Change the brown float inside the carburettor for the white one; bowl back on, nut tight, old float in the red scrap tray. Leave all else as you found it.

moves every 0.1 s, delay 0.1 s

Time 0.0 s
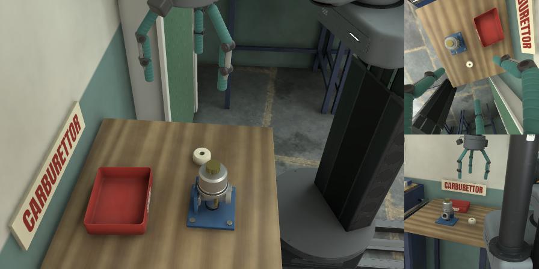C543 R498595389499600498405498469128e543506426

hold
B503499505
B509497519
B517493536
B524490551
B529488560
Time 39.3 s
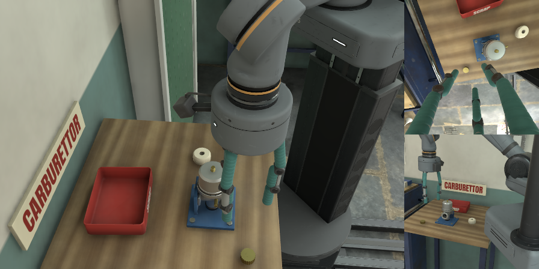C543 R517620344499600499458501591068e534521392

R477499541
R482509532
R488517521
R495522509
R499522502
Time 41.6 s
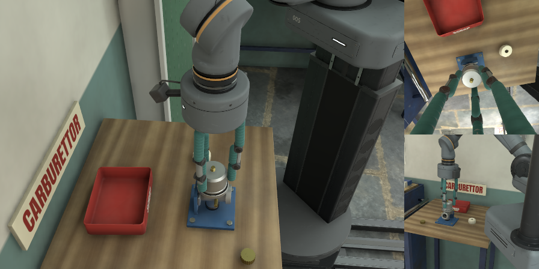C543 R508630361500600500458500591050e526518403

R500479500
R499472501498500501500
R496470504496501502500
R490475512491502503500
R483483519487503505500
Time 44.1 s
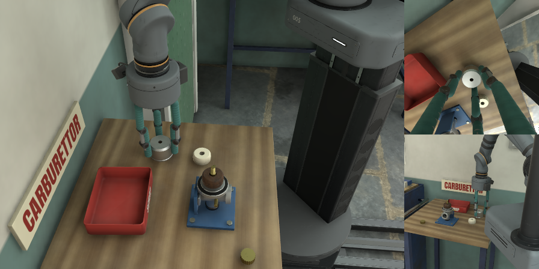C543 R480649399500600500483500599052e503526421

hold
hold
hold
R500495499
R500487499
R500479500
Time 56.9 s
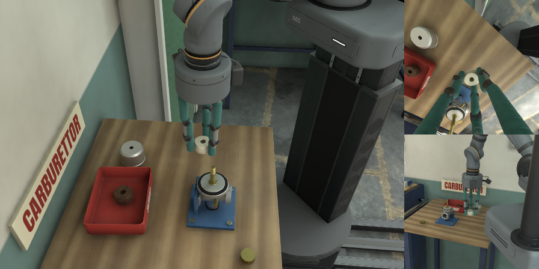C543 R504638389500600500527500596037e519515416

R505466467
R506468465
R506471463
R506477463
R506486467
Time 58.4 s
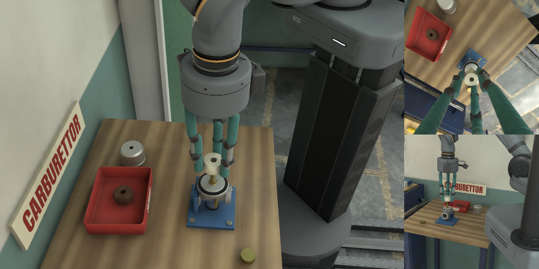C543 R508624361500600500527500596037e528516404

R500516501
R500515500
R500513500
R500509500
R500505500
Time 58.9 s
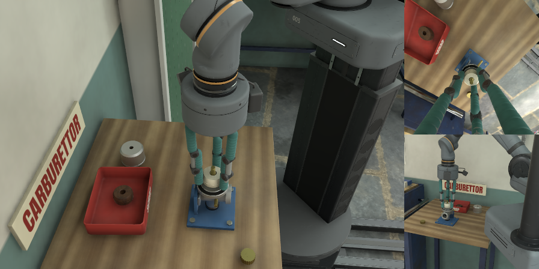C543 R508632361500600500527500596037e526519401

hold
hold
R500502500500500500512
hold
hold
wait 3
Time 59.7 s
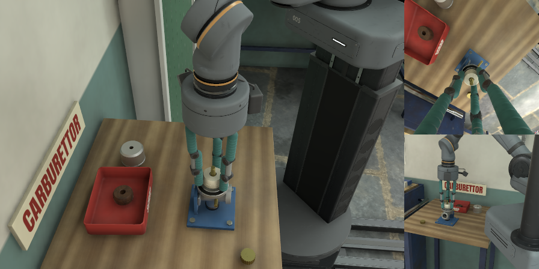C543 R508632361500600500527500596037e526519401

hold
hold
hold
hold
R500495500
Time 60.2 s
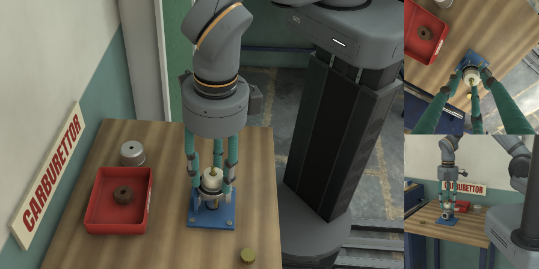C543 R508632361500600500527500596049e526519401

R500487500
R500480500
R500475500
R498476503498500501523
R493481507495500502500
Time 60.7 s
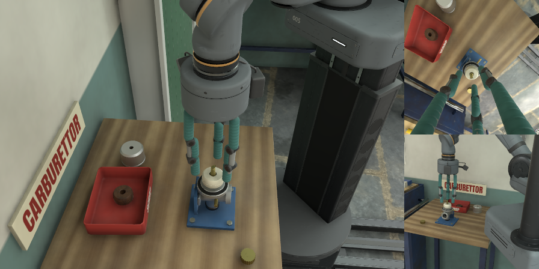C543 R507623361499600499527501596049e528515404

R488488514491500504500
R483494519488500506500
R480500522487500507500
R478504524486500509500
R476508528490500508500
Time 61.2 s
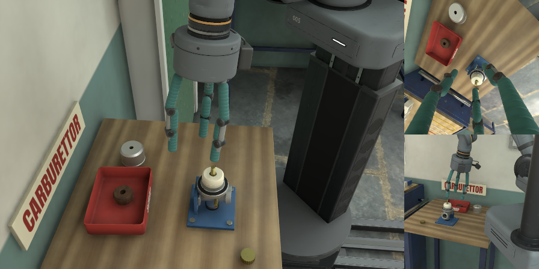C543 R499619370488597479526523594072e528507421

R473511533497500506500
R472515535502500503500
R474519533506501500500
R477520530509501497500
R482520525512500494500
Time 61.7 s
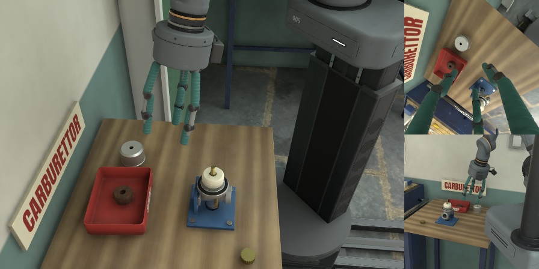C543 R486627389482596479525525594072e521507431

R486521521513500491500
R489524517512500489500
R493524512509500491500
R497520506506500495500
R500512502
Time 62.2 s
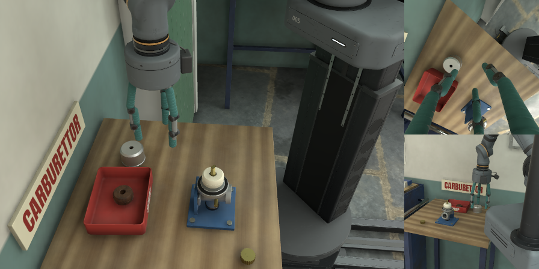C543 R480640398500600499526501596072e506520424

R500505500
hold
R500500500500500500500
hold
hold
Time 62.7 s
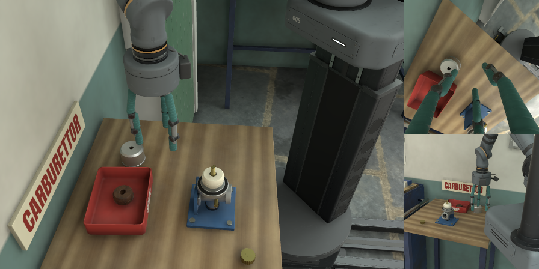C543 R480642398500600500527500596072e505521424

hold
R492500498
R482500495
R474500492
R470500490
R474500492
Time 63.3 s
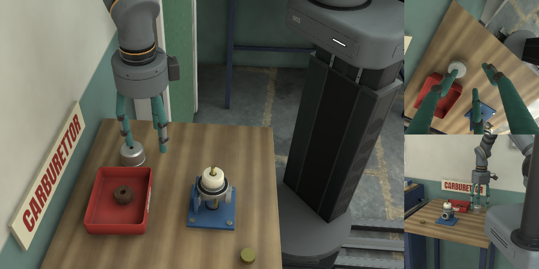C543 R472642396500600500527500596072e500526423

R482500495
R491500497
hold
hold
hold
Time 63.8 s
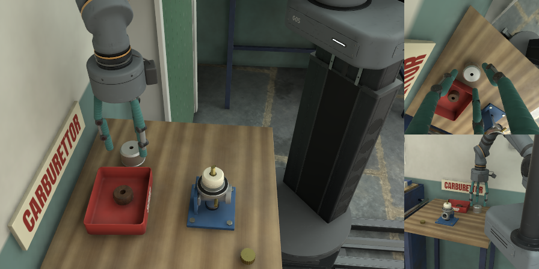C543 R465642394500600500527500596072e498528422

hold
R500508501
R500516501
R500517500
R500513499
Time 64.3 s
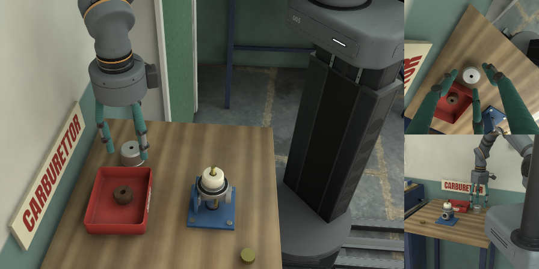C543 R465645394500600500527500596072e497530421

R501507500
hold
hold
R500500500500500500475
hold
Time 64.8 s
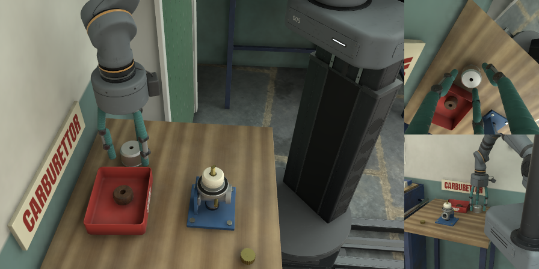C543 R465649394500600500527500596071e496532421

hold
hold
hold
hold
hold
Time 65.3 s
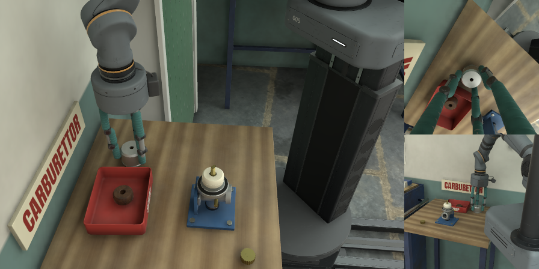C543 R465649394500600500527500596051e496532421

R500500500500500500494
hold
hold
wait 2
R500490500499500501500
R501480498498500503500
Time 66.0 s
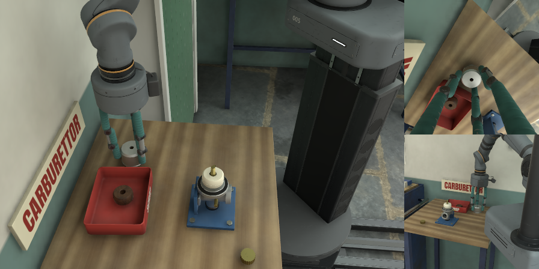C543 R465647394499600499527501596050e497531421

R505474495494500507500
R510473491490500511500
R513475488488500512500
R515478486487500511500
R516480485487500510500
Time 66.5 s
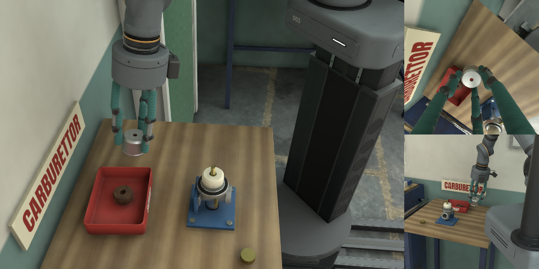C543 R469635390482597484525520595050e507518427

R519479482487500509500
R527477477490499504500
R534476474494499499500
R537477473498499495500
R536479474500498493500
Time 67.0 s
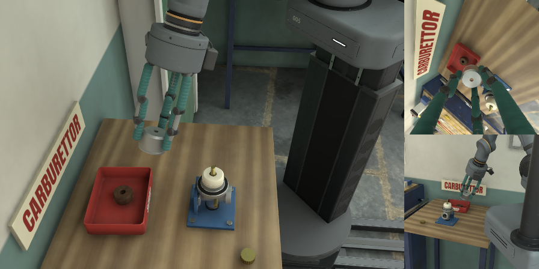C543 R483622378474591467522539589050e521507429

R533484476505498491500
R530488480510499490500
R526491482514499490500
R524493484515499490500
R524496485515500492500
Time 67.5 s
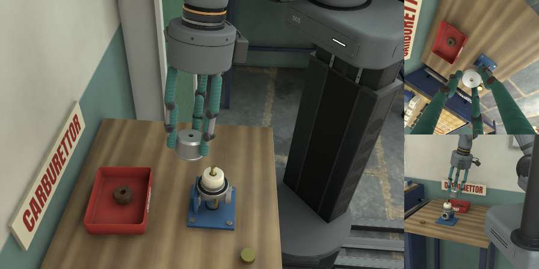C543 R501614366493599485526517595050e528508420

R523499486514500494500
R516505490510500496500
R508510495505500498500
R502507500
R500502501
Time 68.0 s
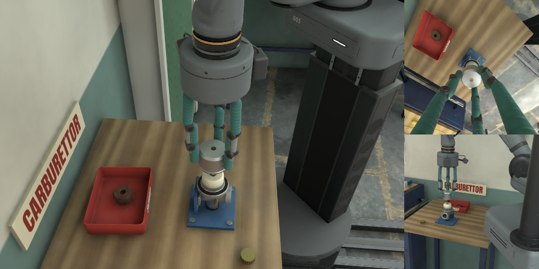C543 R507617361500600500527500596050e529513407

hold
hold
hold
hold
R500508500
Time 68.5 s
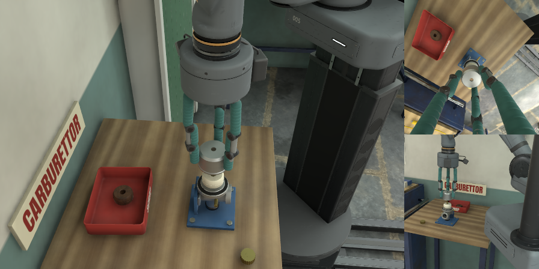C543 R508617361500600500527500596050e529513407

R500517499
R500522499
R500522500
R500517501
R500512500500500500500
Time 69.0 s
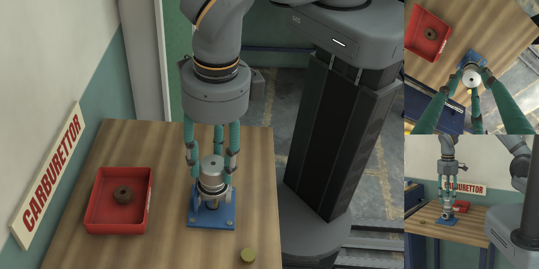C543 R508626361500600500527500596050e527516404

R500509500
R500508500
R500505500
hold
hold
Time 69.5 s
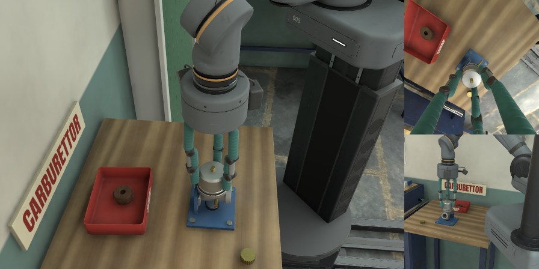C543 R508630361500600500527500596050e526519402

R500502500500500500511
hold
hold
hold
hold
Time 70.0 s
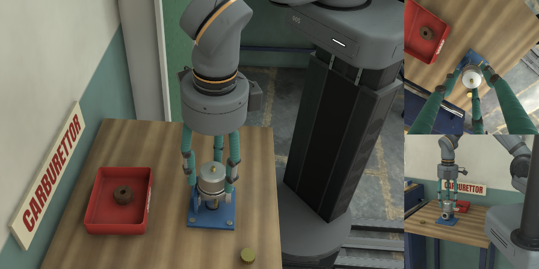C543 R507631361500600500527500596062e526519402

hold
R500495500
R500487500
R500481500
R501478500
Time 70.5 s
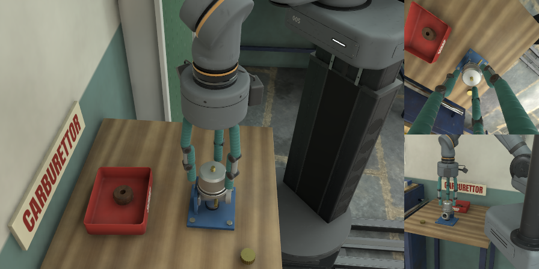C543 R508626361500600500527500596062e527516404

R504481493500497500484
R509487483500494500500
R514494474501490500500
R517500469501486500500
R517506469500484500500
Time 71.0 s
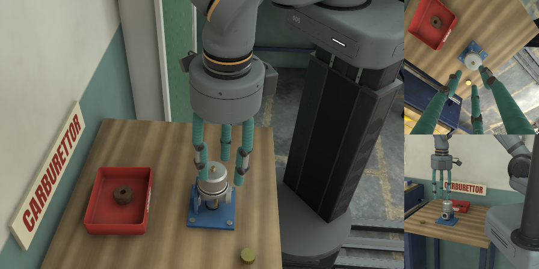C543 R513619351500600501512499599046e531517399

R516510472499484500500
R514515475499484500500
R512519477500483500500
R510524480500483500500
R509528484499484500500
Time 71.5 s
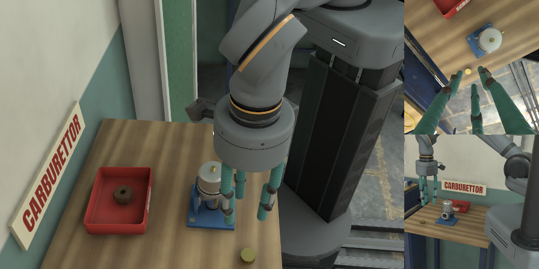C543 R520629337500600501481499598046e535527386

R507532488499485500500
R504534492499486500500
R502532495499489500500
R501524498499494501500
R500514500
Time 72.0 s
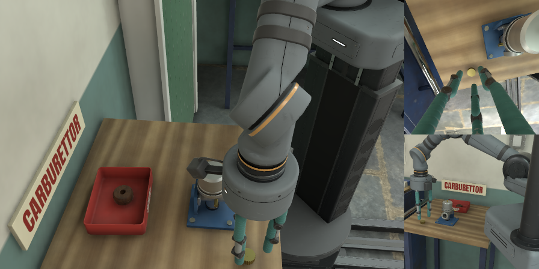C543 R522644333500600501460499591046e535537380

R500504501499499500500
hold
R500500500
hold
R500504499
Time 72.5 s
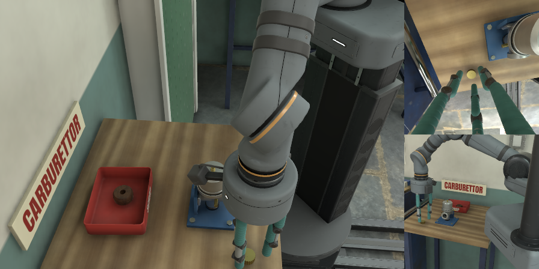C543 R522647333500600500458500591046e534538379

R500509500
R500513500
R500512500
R500508500
hold
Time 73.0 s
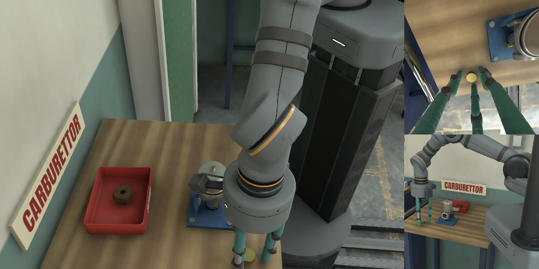C543 R522652333500600500458500591046e534542378

hold
R500500500500501500460
R500500500500501500460
R500500500500500500460
R500500500500500500460
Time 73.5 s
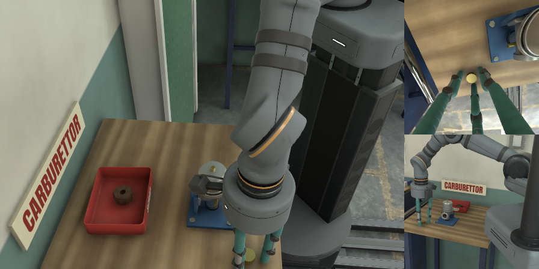C543 R522652333500600500459500591035e534542378

R500500500500500500465
hold
hold
hold
hold
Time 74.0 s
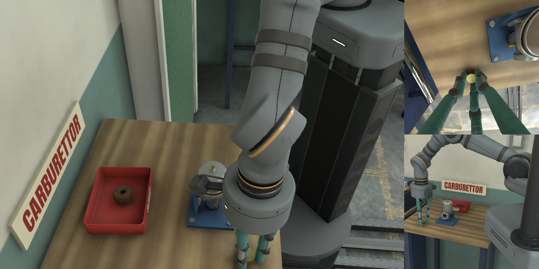C543 R522652333500600500459500591024e534542378

hold
R500491500
R500481501500499500500
R499470503500498500500
R497461506500497500500
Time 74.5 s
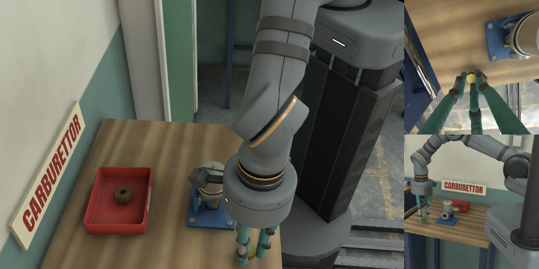C543 R522647333500600500458500591024e534539379

R494457511501496500500
R491458517501495500500
R486463524501495500500
R483468530501495499500
R481475535501494499500
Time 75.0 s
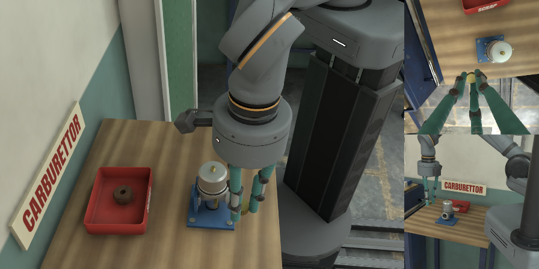C543 R516623344500600500450500586024e533521394

R480482536501495500500
R482490533500496500500
R485497527
R490504517501499500500
R495508508
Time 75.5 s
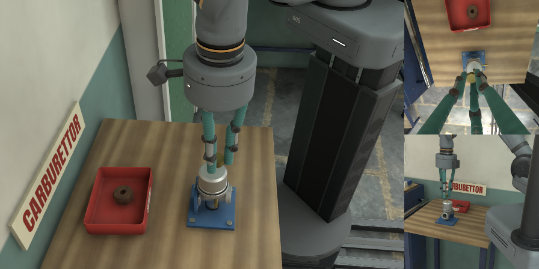C543 R508619360500600499444500583024e528514407

R499507502
hold
hold
hold
R500502500
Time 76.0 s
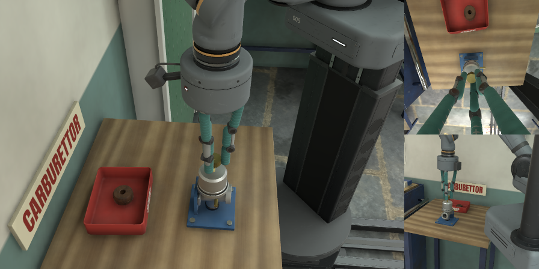C543 R508620361500600500444500583024e528515406

R500504500
R499505500
R499505500
R500505500
R501505500
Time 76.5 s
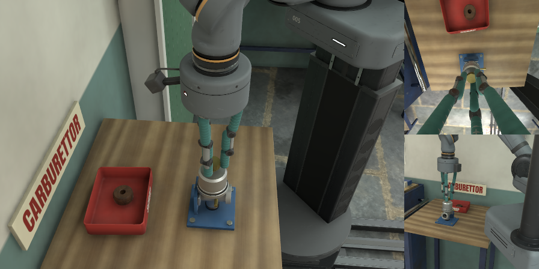C543 R507623361500600500444500583024e527516406

R500503500500500500500
hold
hold
R500502500500523500500
R500502500500546500500
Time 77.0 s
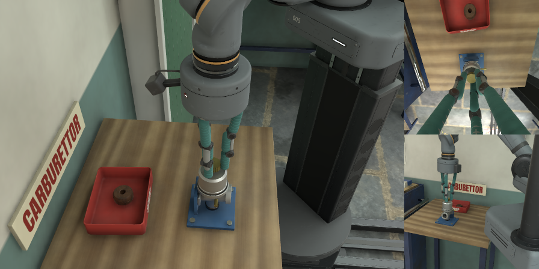C543 R508623361500600500448500585024e527516405

R500502500500554499500
R500502500500555499500
R500502500500555500500
R500502500500555499500
R500502500500555499500
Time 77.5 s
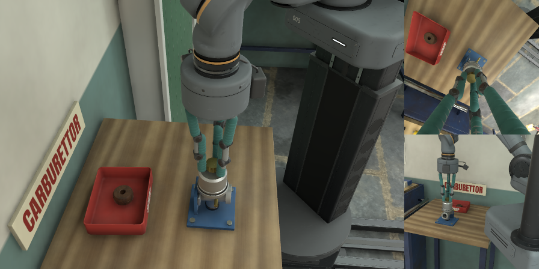C543 R508623361500600500554500584024e528515404

R500502500500554499500
R500502500500555499500
R500502500500555499500
R500502500500555499500
R500502500500555499500
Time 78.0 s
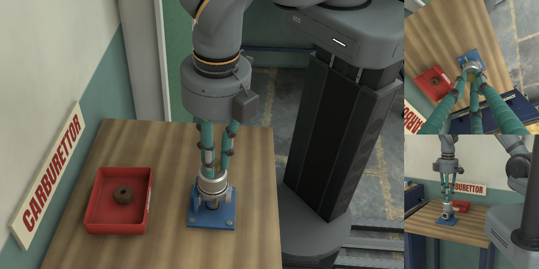C543 R508623361500600500600500498024e529514403

R500502500500555499500
R500502500500555499500
R500502500500555500500
R500502500500555500500
R500502500500555499500
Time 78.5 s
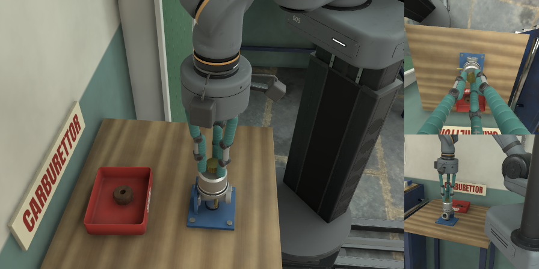C543 R508623361500600500559500419024e530514402

R500502500500556499500e499500500
R500502500500555500500
R500502500500554500500
R500502500500555500500
R500502500500555500500
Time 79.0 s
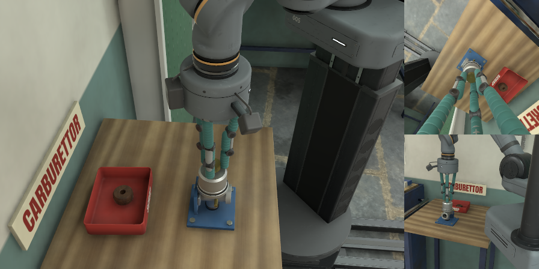C543 R508624361500600500460500408024e531513400

R500502500500555500500
R500502500500555500500
R500502500500555500500
R500502500500555500500
R500502500500555500500
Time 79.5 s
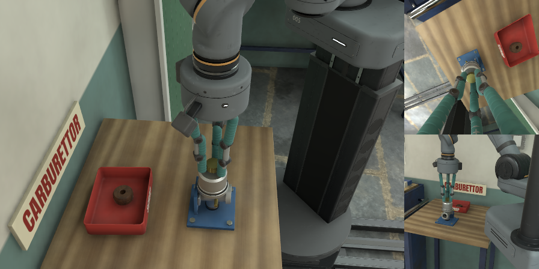C543 R508624361500600500400500497024e533513398

R500502500499551500500
R500502500499532500500
R500502500500512500500
hold
hold
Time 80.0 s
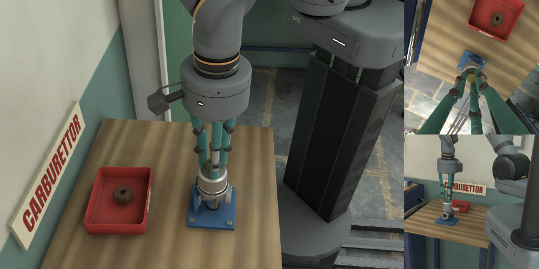C543 R508624361500600500411500545024e534513398

R500502500500500499510
hold
R500502500500500500500
R500500500
R500499500500496500500
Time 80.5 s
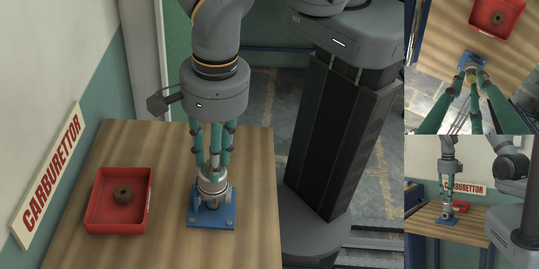C543 R508624361500600500411500545034e534513398

R500499500500477500500
R500500500500456500500
R500500500500447500500
R500500500500445500500
R500500500500445500500
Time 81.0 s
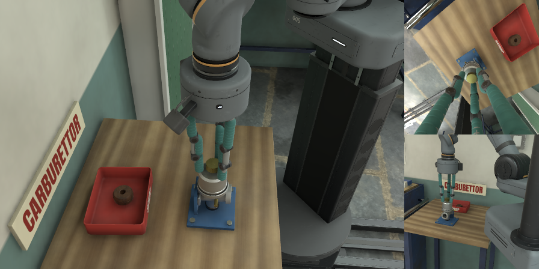C543 R508624361500600500404500471034e533513399

R500500500499445500500
R500500500499445500500
R500499500500445500500
R500499500500445500500
R500500500500445500500
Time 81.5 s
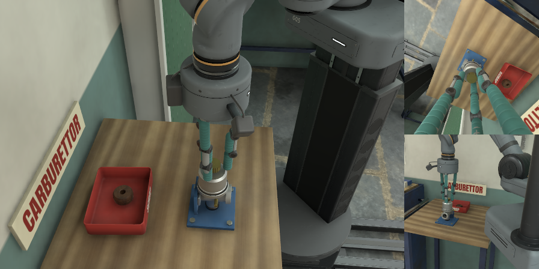C543 R508624361500600500477500403034e531513400

R500501500500445500500
R500500500500445500500
R500500500500445500500
R499500500500445500500
R500500500500445500500
